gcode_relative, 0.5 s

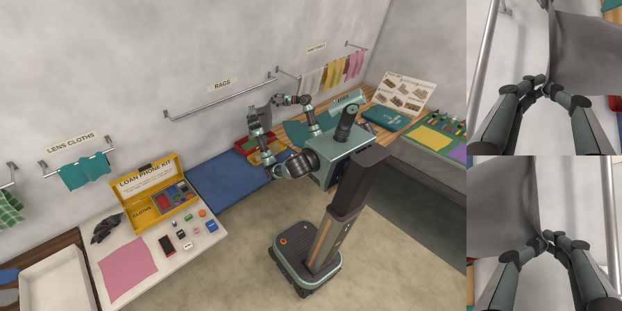R 703 -105 1187, 83 50 -26, 28 3 96, 0, tips 0 -5 147, 12 6 147, -12 6 148. L 679 86 1186, 83 -50 -23, -28 -2 -96, 0, tips 0 7 147, 12 -6 148, -12 -4 148. Base. Camera -455 886 2072, 63 -36 -69, -51 -86 -3

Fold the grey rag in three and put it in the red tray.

T1 G91 G1 X30.0 Y3.1 Z-43.8 A-0.5 B3.7 C0.1 S0.0
T2 G91 G1 X29.4 Y3.3 Z-43.5 A-0.5 B3.8 C0.4 S0.3
